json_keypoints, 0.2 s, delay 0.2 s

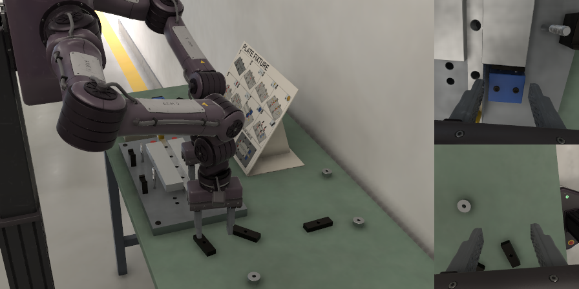R 299 -412 166, -1 0 -100, -99 16 1, 57. L 382 -89 71, 0 0 -100, 100 0 0, 53. Base. Camera -27 -1352 963, 29 81 -50, 94 -33 0
{"right": {"points": [299.7, -412.1, 286.2, 336.9, -417.8, 166.0, 261.1, -405.9, 166.4]}, "left": {"points": [381.3, -88.6, 191.4, 418.2, -88.6, 71.4, 344.8, -88.5, 71.3]}, "base": [0.0, 0.0, 0.000]}

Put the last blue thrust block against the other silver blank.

{"right": {"points": [299.7, -411.9, 286.3, 336.9, -417.8, 166.1, 261.1, -405.8, 166.5]}, "left": {"points": [383.0, -35.2, 246.7, 423.1, -35.0, 126.7, 342.7, -34.9, 126.7]}, "base": [0.1, 0.0, 0.000]}
